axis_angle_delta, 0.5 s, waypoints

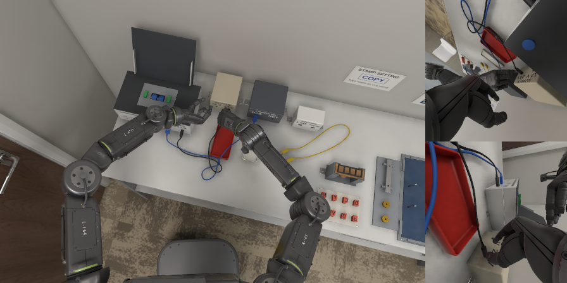R 673 -156 66, 67 -15 -72, 26 96 4, 10, tips 12 23 104, 13 56 105, 5 36 63, -9 34 55, -18 33 50. L 672 -76 181, 77 -64 -9, 58 63 52, 14, tips 13 -21 104, 13 -58 106, 5 -36 62, -8 -34 55, -18 -33 50. Base. Camera 218 -74 1159, 31 -2 -95, -4 -100 1

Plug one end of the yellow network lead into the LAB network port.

right position: -1.8 0.1 1.7; rotation: -0.17 0.02 0.98 5.7; gripper: 1.7; thumb: 0.0 -0.5 0.0; index: 0.0 0.4 0.0; middle: 0.0 0.0 0.0; ring: 0.0 0.0 0.0; little: 0.0 0.0 0.0
left position: -1.7 0.6 -0.3; rotation: 0.38 0.92 0.08 6.0; gripper: 1.3; thumb: 0.0 -0.1 0.1; index: 0.0 0.1 0.0; middle: 0.0 0.0 0.0; ring: 0.0 0.0 -0.1; little: 0.0 0.0 -0.1
base: 0.0 0.0 0.0
